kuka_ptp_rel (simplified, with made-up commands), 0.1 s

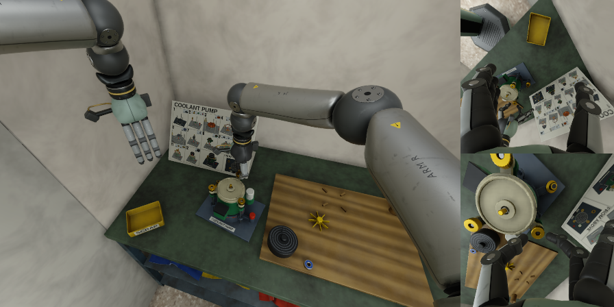R joints 94 5 -111 61 -73 14 134, 626 -46 1034, -1 1 -100, 98 22 0, 29, tips 0 -25 145, 23 103 129, 0 22 147, -23 103 129. L joints 126 31 -126 88 -76 31 -9, 587 246 1225, -1 0 -100, 87 49 -1, 126, tips 0 76 145, 23 -74 147, 0 -74 147, -23 -74 147. Torso joints 889. Base. Head -1 45. Camera 138 0 1618, 70 -1 -71, -2 -100 0

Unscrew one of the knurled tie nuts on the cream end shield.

R: PTP_REL {A1 -0.02, A2 -0.13, A3 -0.03, A4 -0.22, A5 -0.01, A6 0.07, A7 -0.07}
R: GRIP(22.3)
R: SET_thumb({thumb_x 0.0, thumb_y 2.1, thumb_z 0.0})
R: SET_middle({middle_x 0.0, middle_y -2.0, middle_z 0.0})
